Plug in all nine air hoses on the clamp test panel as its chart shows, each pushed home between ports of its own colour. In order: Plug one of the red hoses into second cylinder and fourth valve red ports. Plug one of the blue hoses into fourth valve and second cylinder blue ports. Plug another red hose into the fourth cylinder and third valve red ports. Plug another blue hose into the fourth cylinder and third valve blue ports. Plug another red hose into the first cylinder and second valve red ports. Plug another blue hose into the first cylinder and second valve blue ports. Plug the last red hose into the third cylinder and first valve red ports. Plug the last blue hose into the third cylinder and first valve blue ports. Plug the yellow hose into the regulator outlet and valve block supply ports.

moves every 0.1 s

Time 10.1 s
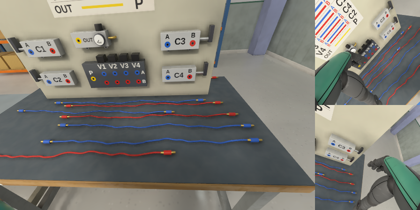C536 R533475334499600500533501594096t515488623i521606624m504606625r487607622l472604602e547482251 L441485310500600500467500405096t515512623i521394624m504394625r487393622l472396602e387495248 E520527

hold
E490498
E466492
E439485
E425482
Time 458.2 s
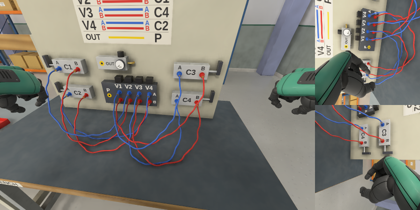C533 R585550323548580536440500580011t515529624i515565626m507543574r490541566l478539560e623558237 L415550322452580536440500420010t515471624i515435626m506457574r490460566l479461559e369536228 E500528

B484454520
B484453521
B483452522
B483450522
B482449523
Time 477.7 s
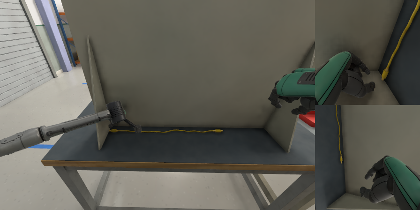C532 R585550323548580536440500580011t515529624i515565626m507543574r490541566l478539560e625558238 L445609373441579516476502403010t515471624i515435626m506457574r490460566l479461559e405558284 E500528

L500510503500502500500
L500521505500504500500
L500529505500504500500
L499530504
L499523502
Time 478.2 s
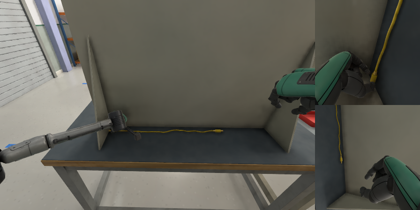C532 R585550323548580536440500580011t515529624i515565626m507543574r490541566l478539560e625558237 L445620375442579518472502404010t515471624i515435626m506457574r490460566l479461559e407562284 E500528

L500512501
L501504500
hold
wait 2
L499502500t501495500i500506500
L498503500
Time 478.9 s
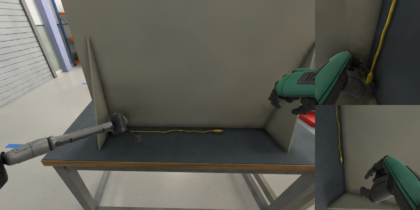C532 R585550323548580536440500580011t515529624i515565626m507543574r490541566l478539560e625558238 L445623375442579519472502404010t514471624i515435626m506457574r490460566l479461559e408563284 E500528

Lt501495500i500506500
Lt501495500i501508499
Lt501495500i501509499
Lt501495499i501509498
Lt502485495i503518494m500500497r500500497l500500498
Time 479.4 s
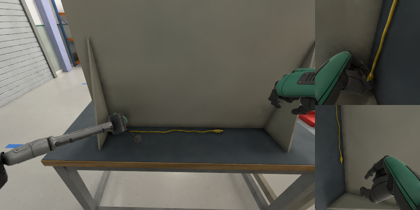C532 R585550323548580536440500580011t515529624i515565626m507543574r490541566l478539560e624558238 L445623376442579519472503404003t514466625i515439627m506457574r490460566l479461559e407563284 E500528

Lt504476490i505526488
Lt504473488i506528486m500500497r500500497l501500497
Lt504472488i506530486m500500497r500500497
Lm500500497r500500497l501499497
Lm500500497r500500497
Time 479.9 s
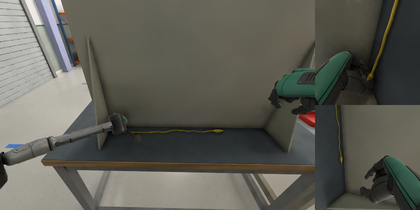C532 R585550323548580536440500580011t515529624i515565626m507543574r490541566l478539560e624558238 L445623376442579519472503404001t514465624i516441626m506456570r490460562l479461556e407563284 E500528

Lm500500497r500500497l500500498
Lt506467484i507535482m500500497r500499497l500500498
L499502499t507464481i508538479m500500497l500500498
L499501499t507463481m500500497r500499498l500499498
L499499499t508464481i508538478m500500497r500499498
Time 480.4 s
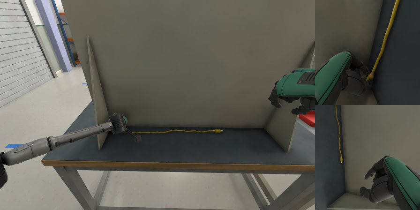C532 R585550323548580536440500580011t515529624i515565626m507543574r490541566l478539560e625558238 L445623376442579519472503404000t513464624i516441626m507456565r490459558l479460552e407563284 E500528

L499498498m500499498l500499499
L502495497
L506491494t507472488i506531485m500499498r499499499l500499499
L509484488t507480493i504523491r499499498e495492500
L510479480t506483494i503520492l500499499e491490498
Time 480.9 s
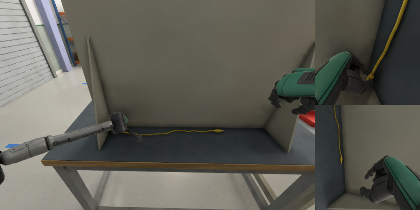C532 R585550323548580536440500580011t515529624i515565626m507543574r490541566l478539560e625558237 L447619372442579519472502404001t513465624i516442626m507455562r490458556l478458551e406562283 E500528

L509479471500499500500t506479492i504522491r500499499e488492495
L506482464500497500500t506474490i505525489r500499500
L502486461499495500500t506471487i506529486m500500501
L499490460499494499500t506467485i506532484
L495493460499493499500t507464482i508535481
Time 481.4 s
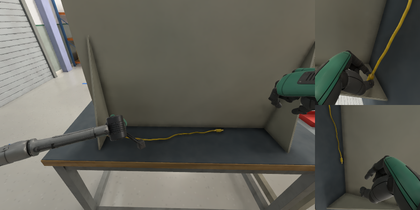C532 R585550323548580536440500580011t515529624i515565626m507543574r490541566l478539560e625558238 L449610354442580516477502403002t514465624i516442626m507455562r490457555l478458550e399559279 E500528

L490494461499493499500t507462480i508537479
L485495462499493499500e483495485
L480496464499493499500
L474497468499492499500
L468498472499492499500
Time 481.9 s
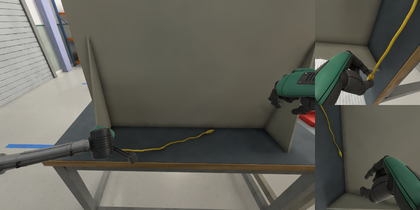C532 R585550323548580536440500580011t515529624i515565626m507543574r490541566l478539560e625558238 L441608335443582508489502401001t514465624i516442626m507455563r490457555l478458550e389558270 E500528

L464498478499493499500
L461499484499493499500
L459500491499493499500t507467484i507533483
L459500499499493500500t505475489i505526488m500500499r500499499
L460501509499493500500t504482494i503519493
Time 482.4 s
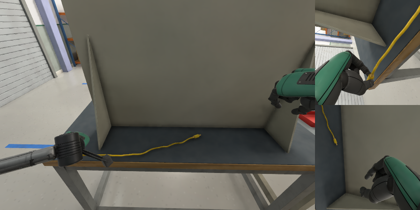C532 R585550323548580536440500580011t515529624i515565626m507543574r490541566l478539560e625558238 L422608327444583501501501400001t514465624i516442626m507455563r490457555l478458550e378553255 E500528

L464503518499494499500
L470509525499495499500
L477515527500496499500t505477491i504521491r500500501e504501509
L486521523t505473489i505525489m500500501
L493522516t506470487i506528487
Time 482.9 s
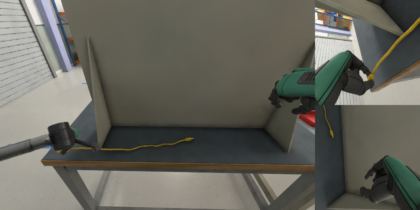C533 R585550323548580536440500580011t515529624i515565626m507543574r490541566l478539560e625558237 L406614338445583494511500401002t515466625i516442626m507455562r490457556l478458550e379552255 E500528

L497520509t506467484i506531484
L499516505t506463481i507534481
L500511502t507462481i508535480
L501507501t506470487i506529486m500500499r500500499
Lt505478491i504521491
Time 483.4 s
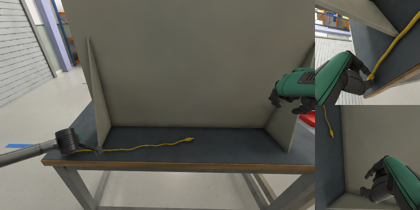C532 R585550323548580536440500580011t515529624i515565626m507543574r490541566l478539560e625558238 L405622341445583494510500401001t515465624i516442626m507455563r490457556l478458550e380555258 E500528

Lt504481493i503518493
Lt504480493
hold
R499500501 L500500500t502487496i502512496
R495502504499501501500 Lt500497499i500503499
